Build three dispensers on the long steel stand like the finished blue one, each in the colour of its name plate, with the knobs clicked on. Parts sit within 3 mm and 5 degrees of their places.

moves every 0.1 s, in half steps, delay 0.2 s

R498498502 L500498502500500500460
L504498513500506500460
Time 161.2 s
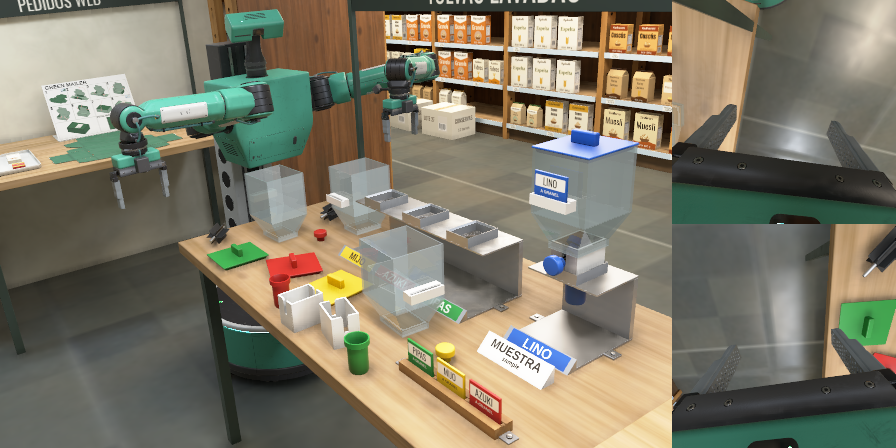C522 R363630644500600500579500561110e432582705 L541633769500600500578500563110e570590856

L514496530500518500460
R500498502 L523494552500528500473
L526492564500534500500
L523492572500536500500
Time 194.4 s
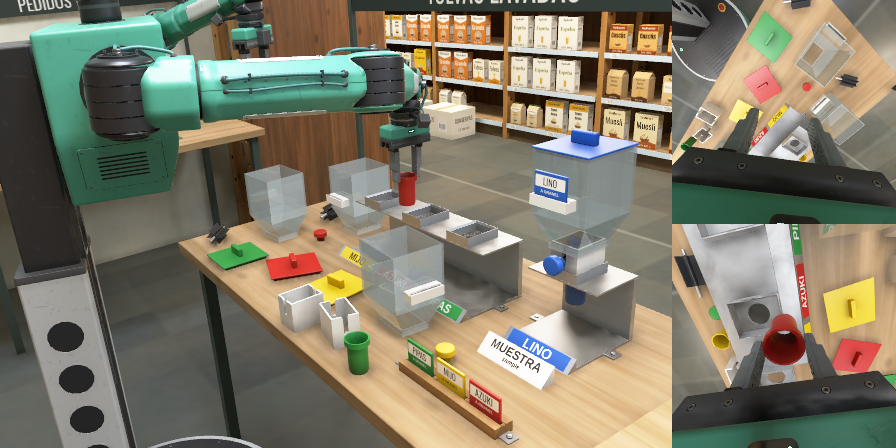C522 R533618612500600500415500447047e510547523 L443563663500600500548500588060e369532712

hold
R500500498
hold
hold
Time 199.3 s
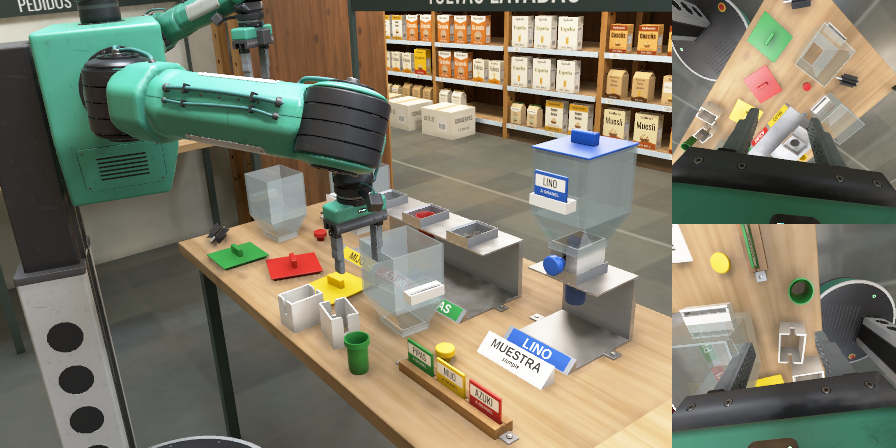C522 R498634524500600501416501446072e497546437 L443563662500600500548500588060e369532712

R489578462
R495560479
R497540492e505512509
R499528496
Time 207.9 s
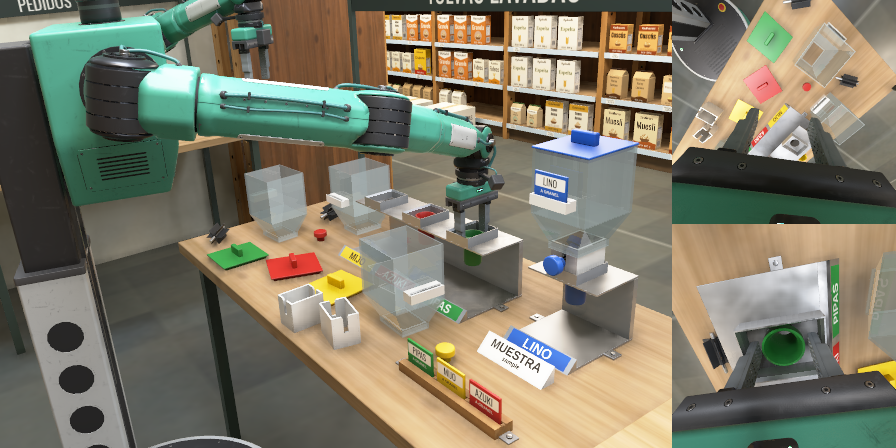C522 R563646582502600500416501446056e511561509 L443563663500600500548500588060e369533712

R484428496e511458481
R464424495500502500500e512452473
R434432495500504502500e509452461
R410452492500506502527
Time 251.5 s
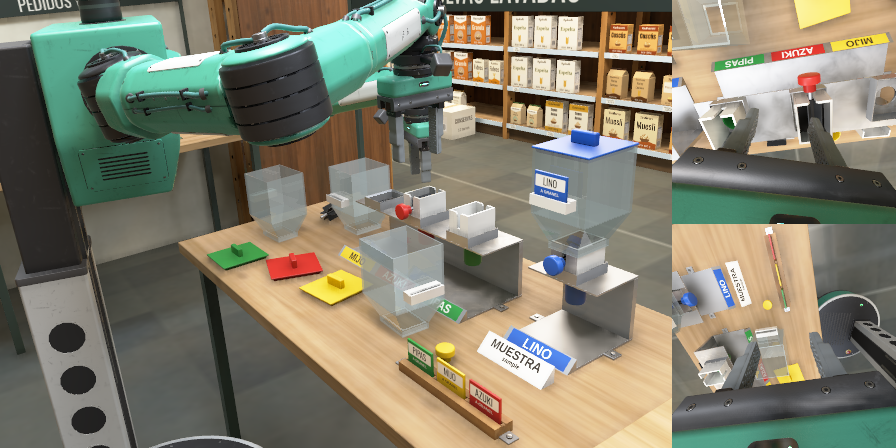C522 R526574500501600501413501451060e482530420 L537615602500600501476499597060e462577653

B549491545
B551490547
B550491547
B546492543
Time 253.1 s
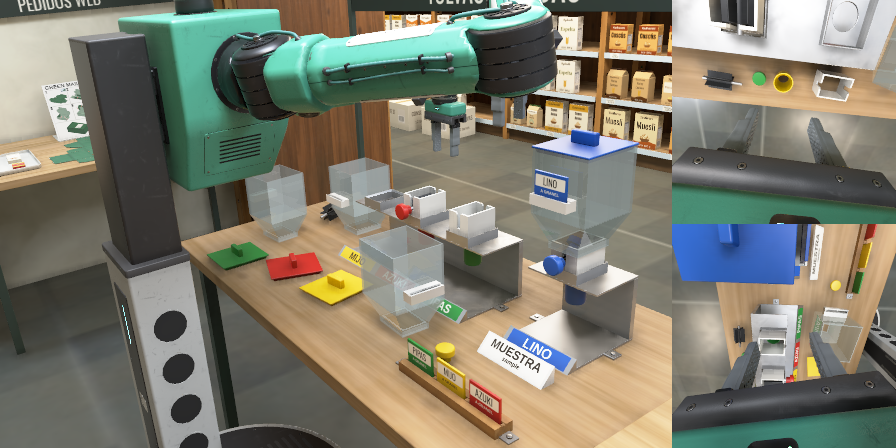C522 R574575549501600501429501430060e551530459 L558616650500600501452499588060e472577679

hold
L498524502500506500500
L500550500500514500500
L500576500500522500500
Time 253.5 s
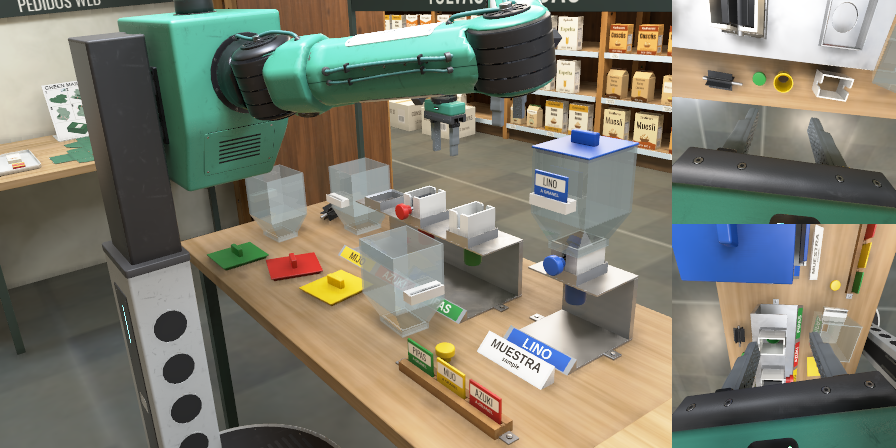C522 R574574549501600501429501430060e551530459 L558615650500600501452499588060e472577679

L500588500500528498512
L498600500500532498500
L498600500498534498500
L498596502498534500500
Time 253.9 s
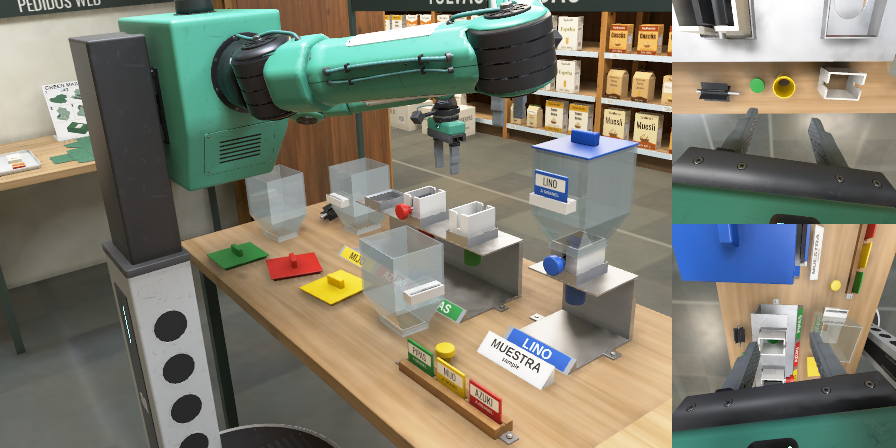C522 R574575549501600501429501430060e551530459 L559630650500600501465499594072e470582677

L497588506500530500500e500520482
L497568506500522498500
L497546504500516498500
L498522502
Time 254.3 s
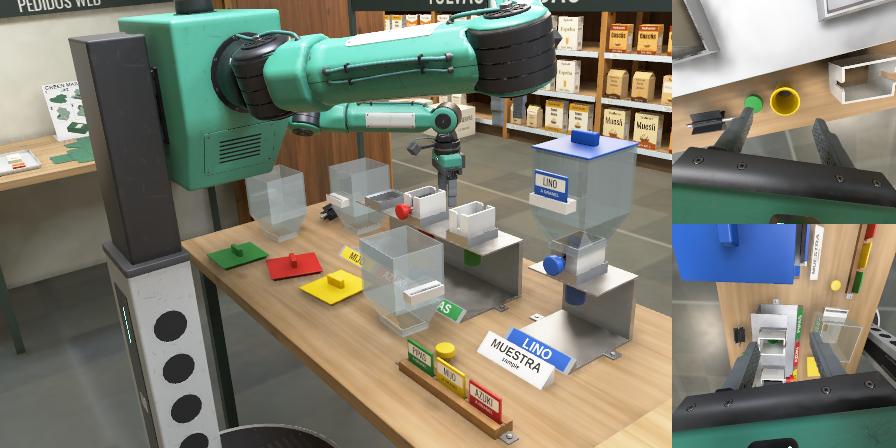C522 R574575549501600501429501430060e551530459 L559650650500600500488500599072e469589674

hold
hold
hold
L498512500
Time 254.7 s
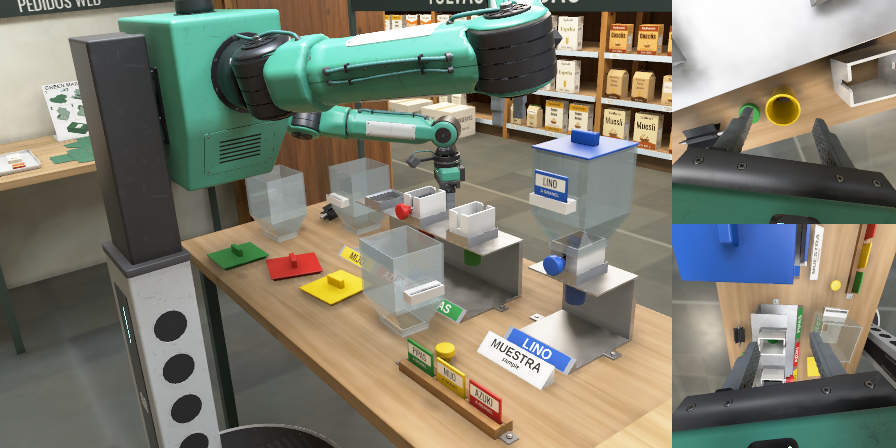C522 R574575549501600501429501430060e551530459 L559656651500600500495500600072e469590673

L500528498
L500536498
L500534500
L498528500
L496520499
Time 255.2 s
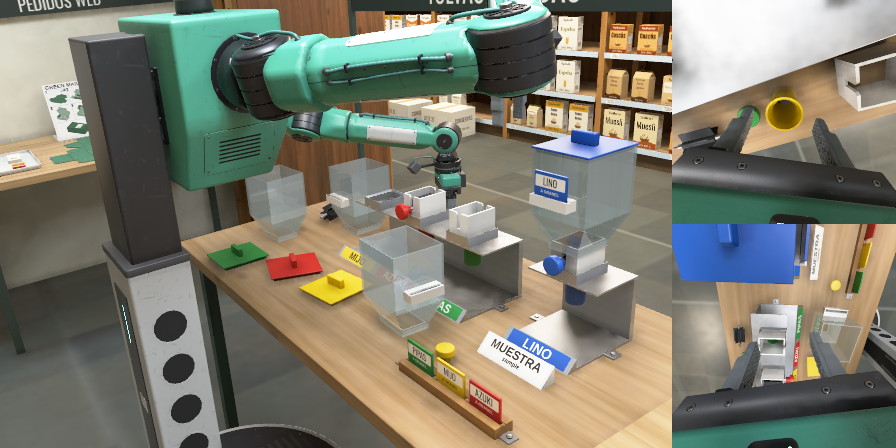C522 R574575549501600501429501430060e551530459 L559661651500600500495500600072e469592671

L496508501
L496502501
hold
hold
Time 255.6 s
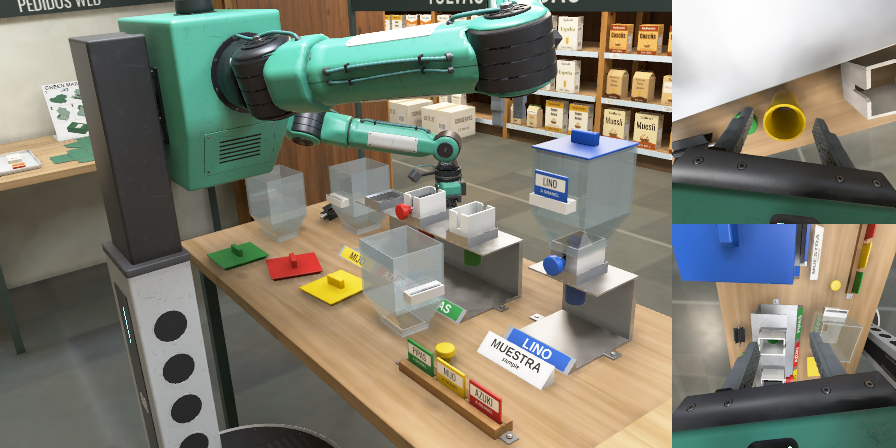C522 R574575549501600501429501430060e551530459 L559666651500600500495500600072e469593669

L498498500502500500460
L498498500502500500460
L498496500500500498460
L498496502500500498460
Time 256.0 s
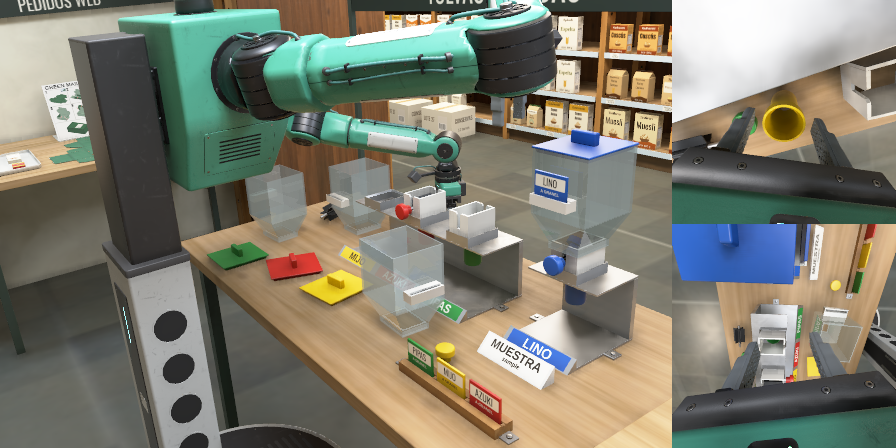C522 R574575549501600501429501430060e551530459 L559666651500600501495499600068e469593669

L496498501500500500490
L496498499500502500490
L496486501500502500490
L495466505500506500500
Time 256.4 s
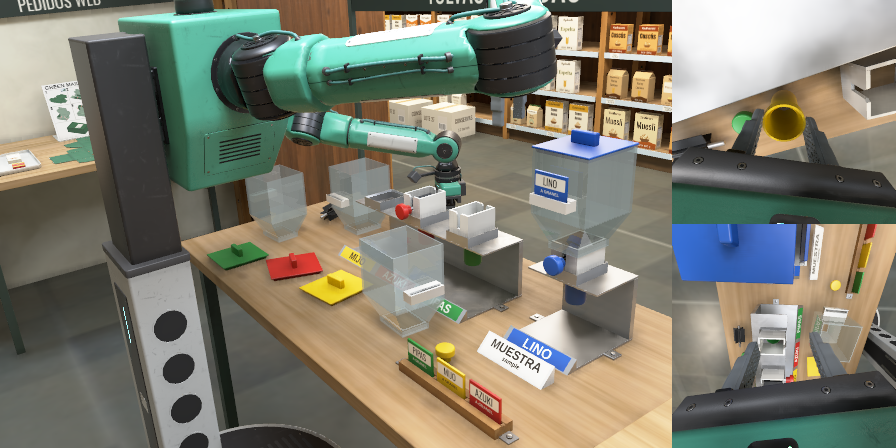C522 R574575549501600501429501430060e551530459 L559666651500600501495499600048e469593669

L488444516500512500500
L477430533500522500500
L474418545500530500500e480462556
L480408546500534500500e487452553
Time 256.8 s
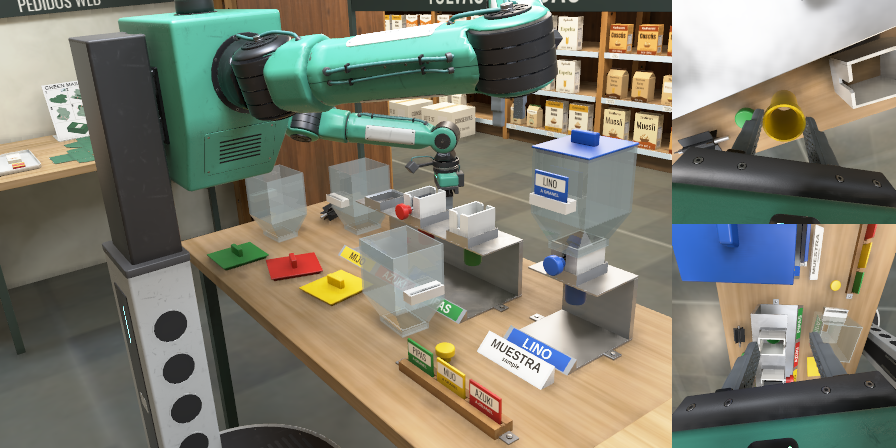C522 R574575549501600501429501430060e551530459 L558658653501600502501498600048e468592672

L485400534500534500500
L487398520500534500500
L475400507500534500500
L454408494500534502500
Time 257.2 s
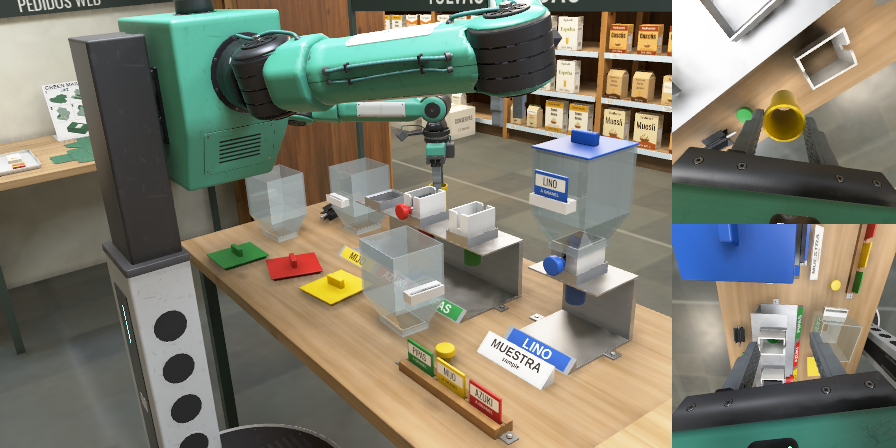C522 R574575549501600501429501430060e551530459 L554639661501600501525498597048e464583683

L431424485500534502500
L416440477500536500500
L405458471500534500500e450490542
L399470468500534502500e448494539
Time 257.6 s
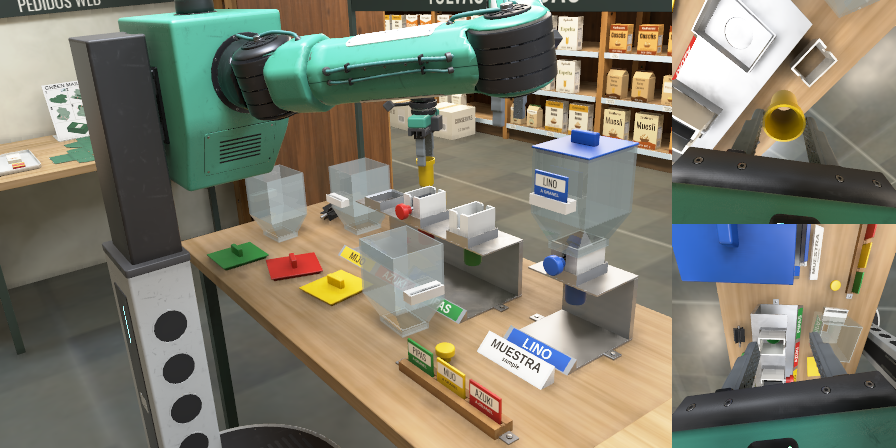C522 R574575549501600501429501430060e551530459 L544622659501600501548498588048e459577692

L405486469500528502500e451500532
L415506472498518502500
L436520479
L463526489
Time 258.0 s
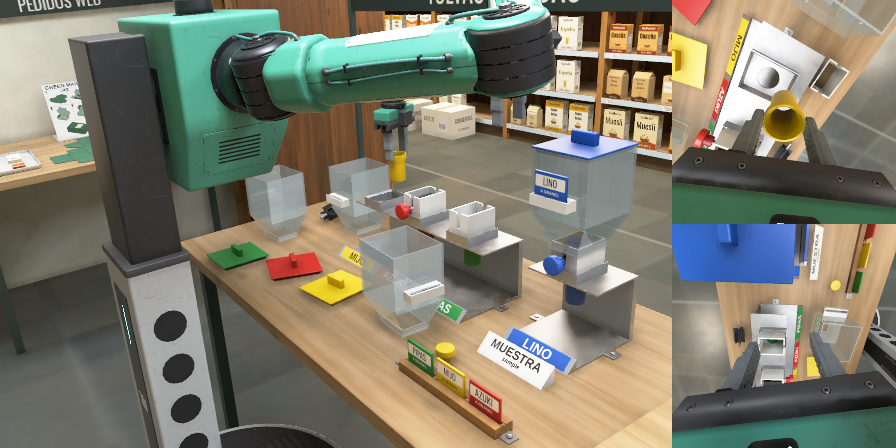C522 R574574549501600501429501430060e551530459 L525617652501600501566498575048e448575700

L485520494
hold
L496500499
hold
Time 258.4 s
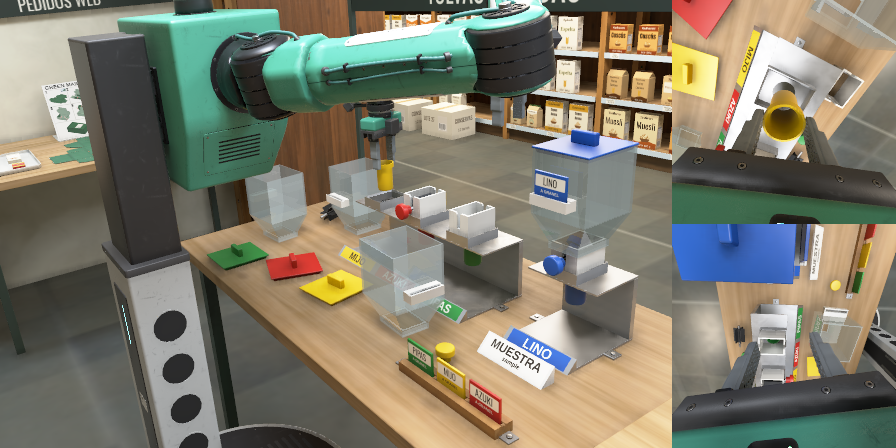C522 R574574549501600501429501430060e551530459 L519621650501600501567499574048e443578702

hold
hold
L500528500502500500500
L500556500
L500562500
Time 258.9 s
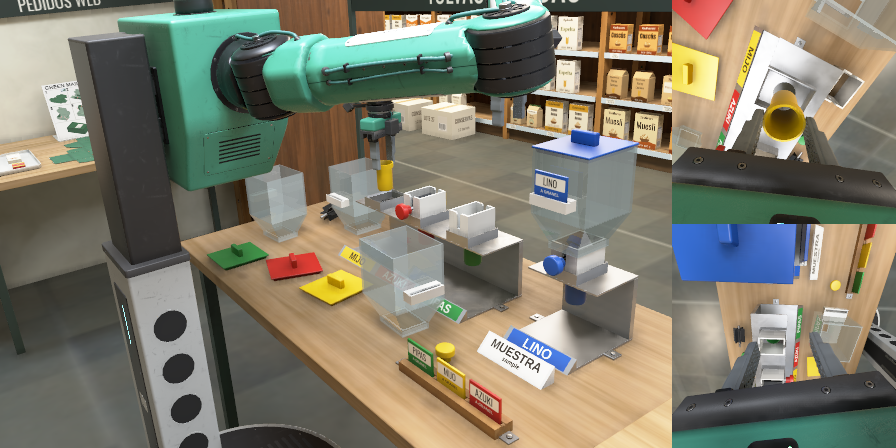C522 R574575549501600501429501430060e551530459 L519622650501600501567499574048e442578702

L498548502500500500500
L498546502
L498548502
L498550500
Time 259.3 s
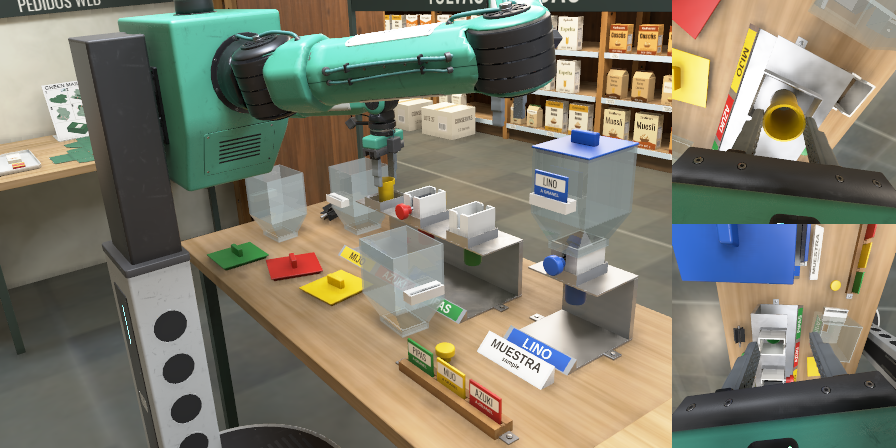C522 R574575549501600501429501430060e551530459 L519634650500600501567499574048e441583700

L498548500
L498538500
L496526499
L496512501
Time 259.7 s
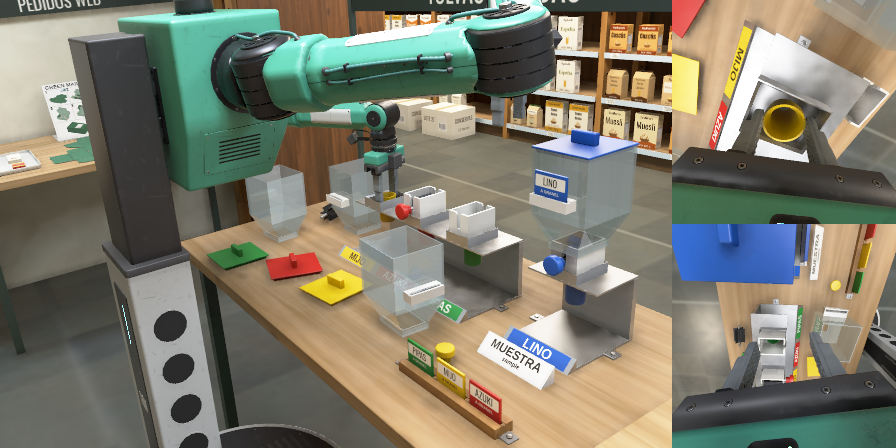C522 R574575549501600501429501430060e551530459 L519644650500600501567499574048e440587698

hold
hold
hold
L498502502500500500510
L498502502500500500508
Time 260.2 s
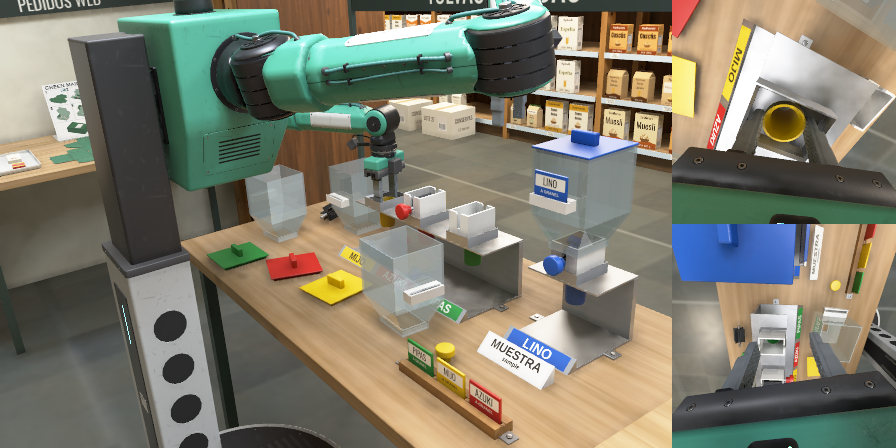C522 R574575549501600501429501430060e551530459 L519646650500600501567499574048e440589698

L498500500
hold
L498488500
L498466500
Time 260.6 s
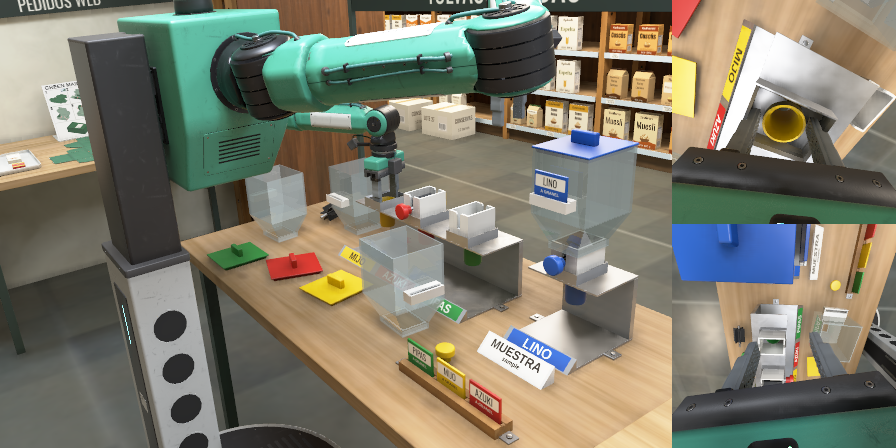C522 R574575549501600501429501430060e551530459 L519647650500600501567500574056e440589697

L501442504500502498500
L507426511500506500500
L520438529500510500472
L543466552500514500500
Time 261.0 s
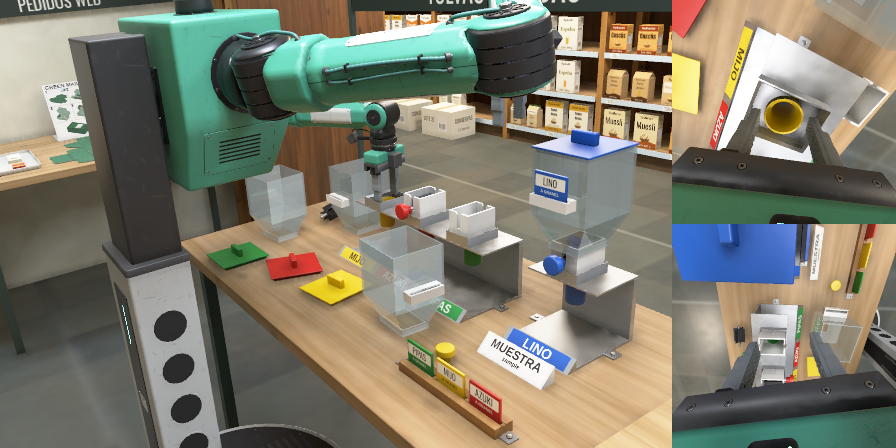C522 R574575549501600501429501430060e551530459 L519641651500600501568499574056e440586699

L561502569500518500500e527476498
L571530574500520500500e532484490
L569550574500522498500
L563564569500522498500
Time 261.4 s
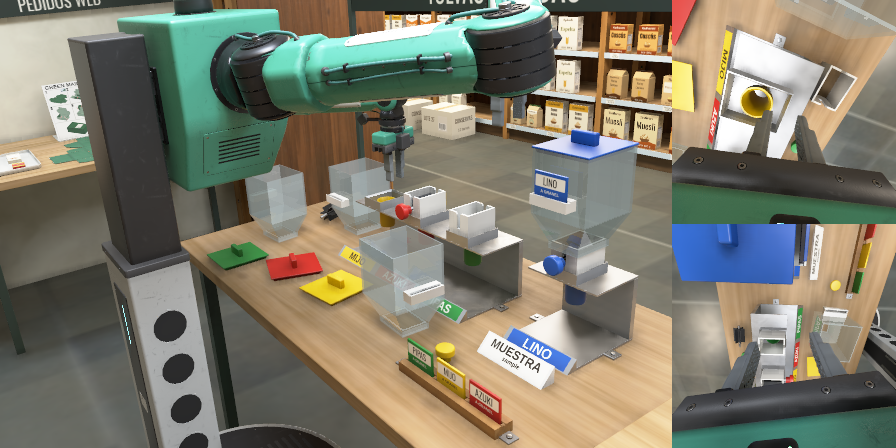C522 R574574549501600501429501430060e551530459 L528633660500600501574500567028e444581700

L556572564500522498500
L549578559500518498500
L536574547500512498500
L520560529
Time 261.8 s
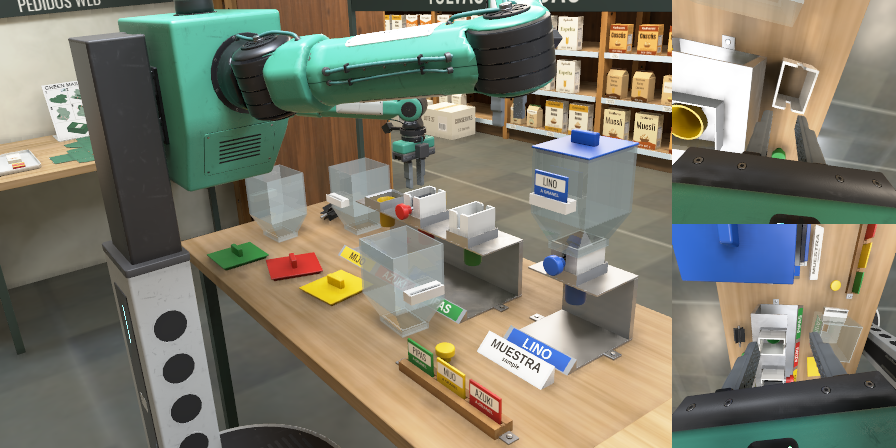C522 R574575549501600501429501430060e551530459 L541645674500600500584500555028e451581695

L508538515
L501516506
hold
L498500500500502500500
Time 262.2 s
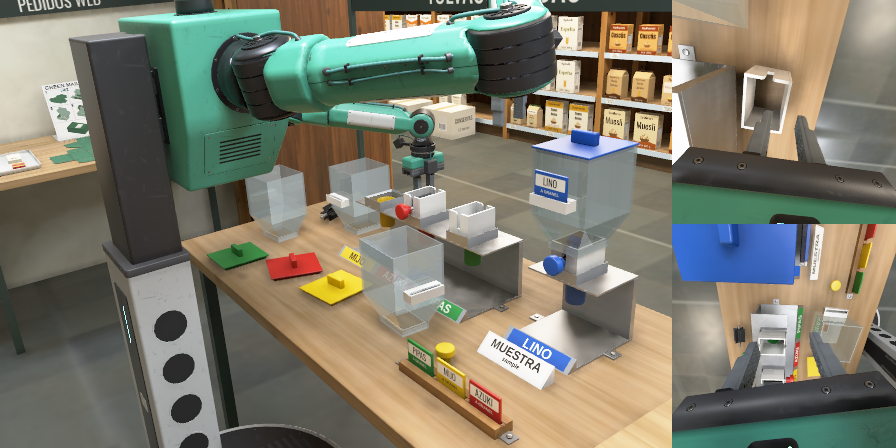C522 R574575549501600501429501430060e551530459 L547657681500600500587500550028e456584690

hold
L498498500500500500500
L496508499
L496526499
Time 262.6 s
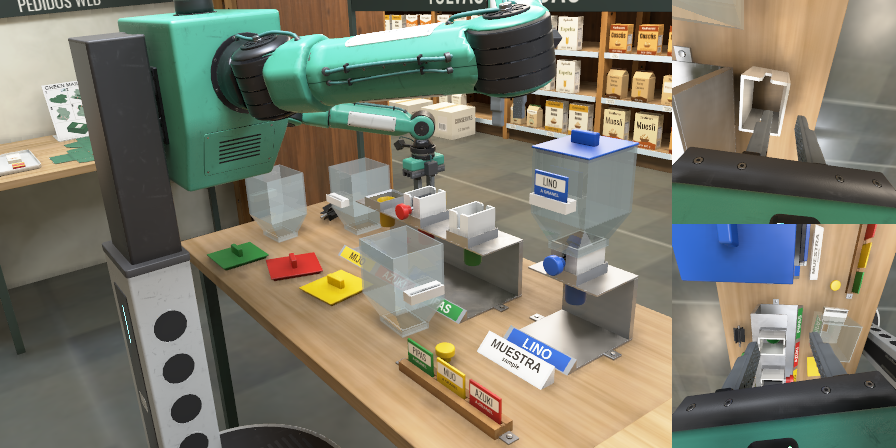C522 R574574549501600501429501430060e551530459 L547658682500600500587500549028e456585689

L496540499
L496544499
L496538499
L498530500
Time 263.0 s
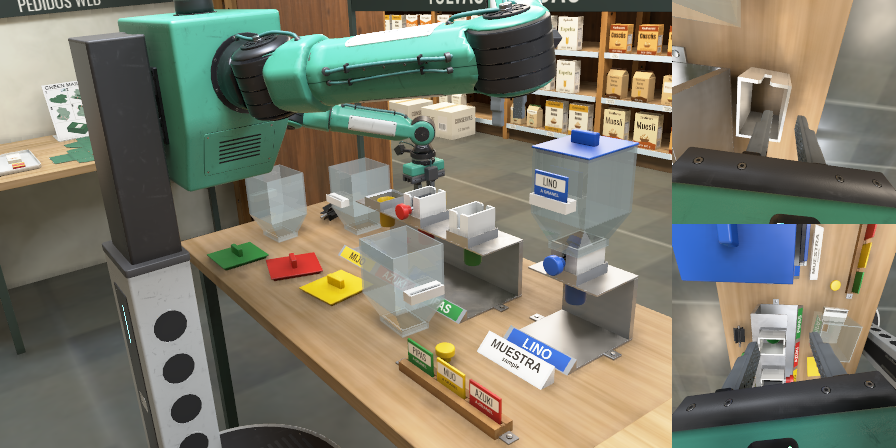C522 R574575549501600501429501430060e551530459 L547663682500600500587500550028e457587688

L498518502
hold
hold
hold
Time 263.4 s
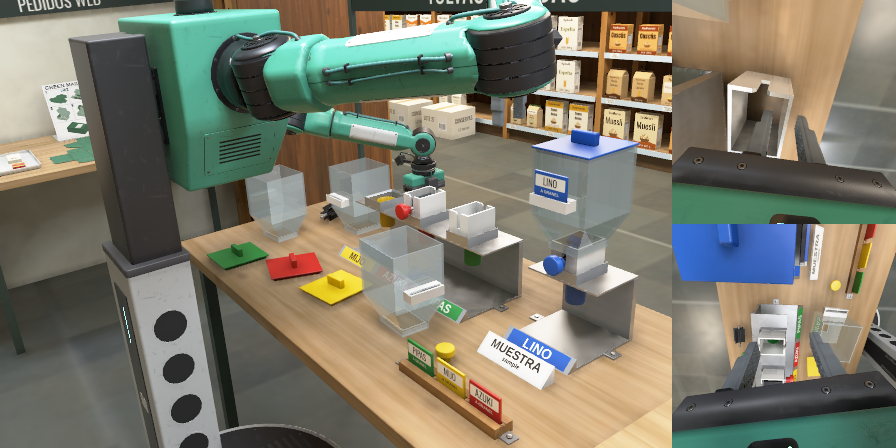C522 R574575549501600501429501430060e551530459 L547670682500600500587500550028e457590685

L498498500500500500472
hold
hold
hold
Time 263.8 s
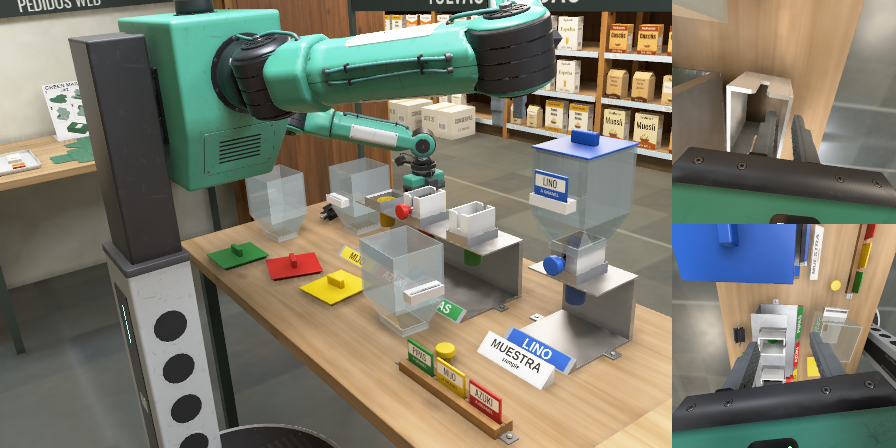C522 R574575549501600501429501430060e551530459 L547670682500600500587500550009e457590685

L496484501500504500500
L496462499500512500500e502478512
L498440500500522500500
L500426500500530500500
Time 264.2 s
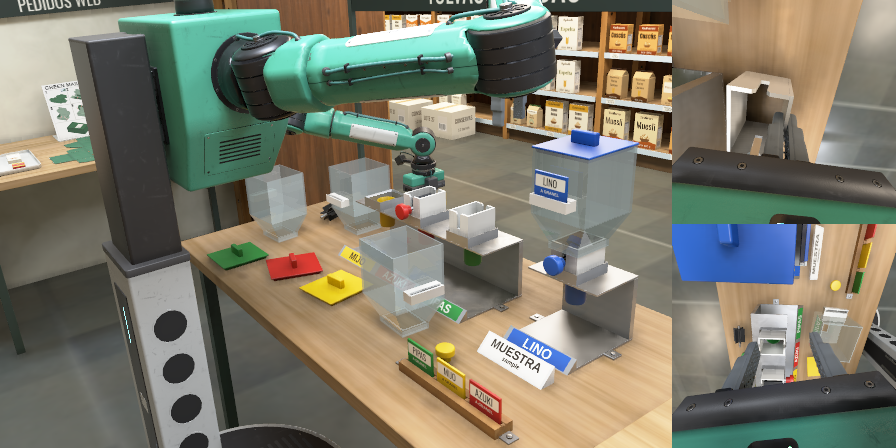C522 R574575549501600501429501430060e551530459 L547670682500600500587500549004e457589685

L504420499500536500500
L510418497500538500500
L519422494500540500500
L529426492500540500500
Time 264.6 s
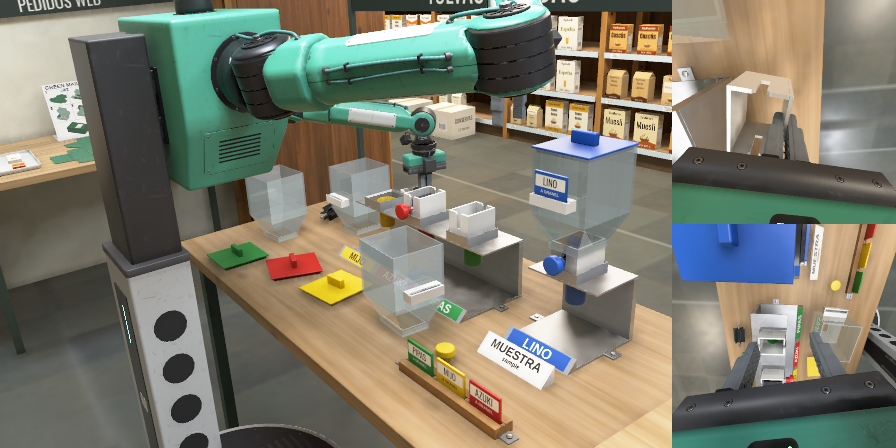C522 R574575549501600501429501430060e551530459 L548654682500600501596500527004e457582690

L532430484500538500500
L529430478500538500500
L514434468500538500500
L494440457500538500500e509470505
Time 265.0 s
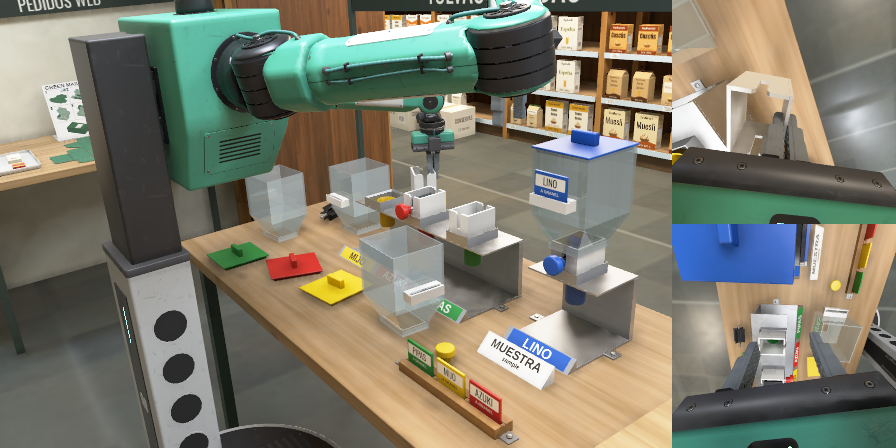C522 R574575549501600501429501430060e551530459 L554639679500600501600500499004e462575690

L472448450500538500500
L456458450500538500500
L446468448498540500500
L440474450500538500500
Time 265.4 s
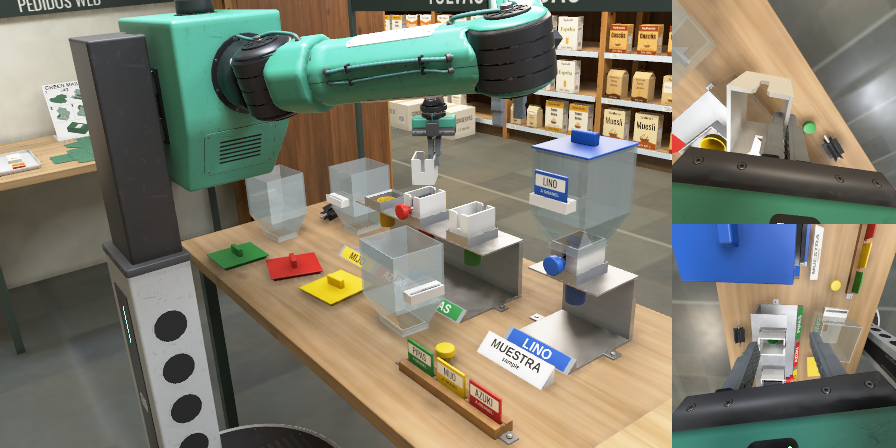C522 R574575549501600501429501430060e551530459 L554629671500600501597500475004e463569692

L438478449500538500500
L438482449500538502500
L436486451500538502500
L436490451500538502500e480496515
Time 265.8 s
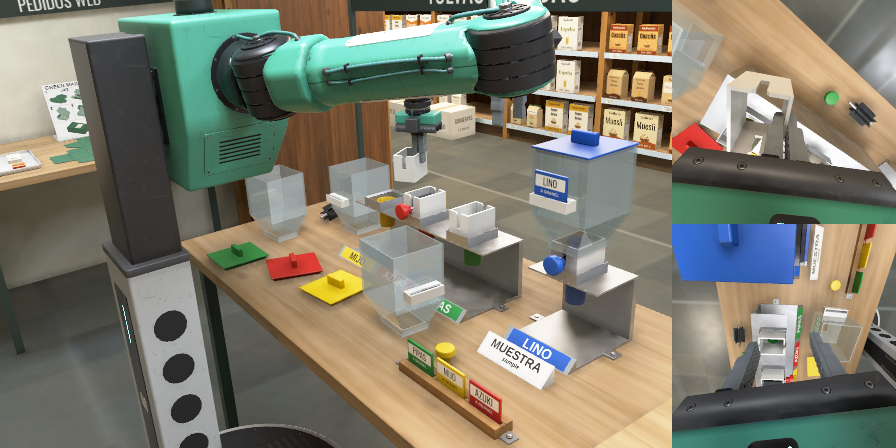C522 R574575549501600501429501430060e551530459 L541622659501600501584500446004e457568697

L436496453498538500500e478498515
L435502455498538500500
L445512462500534500500
L465518475500524502500
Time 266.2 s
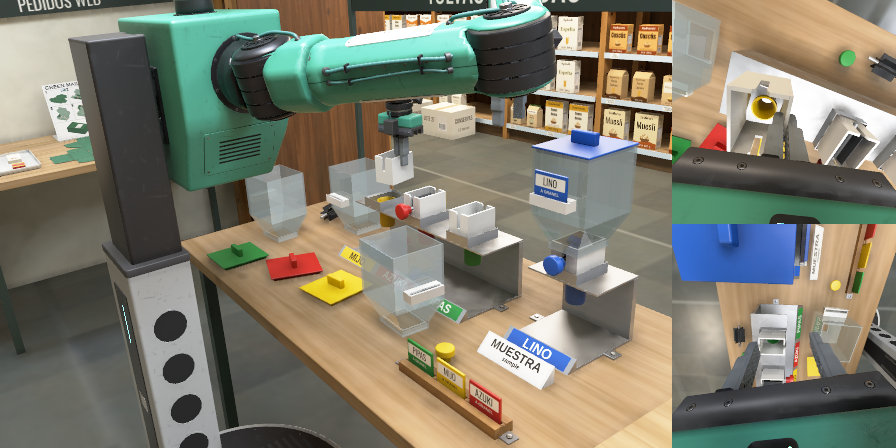C522 R574574549501600501429501430060e551530459 L529621649501600501567500425004e452568700

L482516487500514502500
L492508497
hold
hold
